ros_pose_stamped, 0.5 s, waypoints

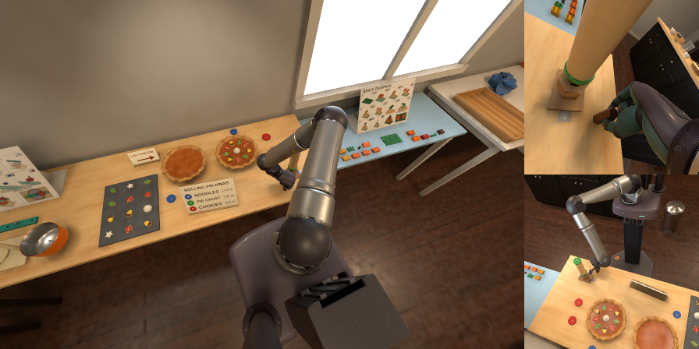R 407 -181 61, 0 0 -100, -51 -86 0, 9, tips 15 29 124, 15 62 125, 6 44 70, -10 40 62, -21 39 56. Base. Camera 5 126 982, 47 -20 -86, -39 -92 0
pose: {position: {x: 0.4066, y: -0.1813, z: 0.0615}, orientation: {x: 0.964, y: -0.265, z: -0.002, w: 0.002}}
gripper: {position: 0.0094}
thumb: {thumb_x: 0.0147, thumb_y: 0.0287, thumb_z: 0.1239}
index: {index_x: 0.0153, index_y: 0.0625, index_z: 0.1249}
middle: {middle_x: 0.0063, middle_y: 0.0437, middle_z: 0.0701}
ring: {ring_x: -0.0097, ring_y: 0.0400, ring_z: 0.0625}
little: {little_x: -0.0206, little_y: 0.0392, little_z: 0.0560}
base: {forward: 0.0000, left: 0.0000, turn_left: 0.000}

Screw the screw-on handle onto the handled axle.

pose: {position: {x: 0.4061, y: -0.1819, z: 0.0967}, orientation: {x: 0.967, y: -0.257, z: -0.003, w: 0.002}}
gripper: {position: 0.0000}
thumb: {thumb_x: 0.0170, thumb_y: 0.0454, thumb_z: 0.1189}
index: {index_x: 0.0176, index_y: 0.0472, index_z: 0.1200}
middle: {middle_x: 0.0064, middle_y: 0.0438, middle_z: 0.0642}
ring: {ring_x: -0.0096, ring_y: 0.0408, ring_z: 0.0568}
little: {little_x: -0.0209, little_y: 0.0403, little_z: 0.0519}
base: {forward: 0.0000, left: 0.0001, turn_left: 0.000}
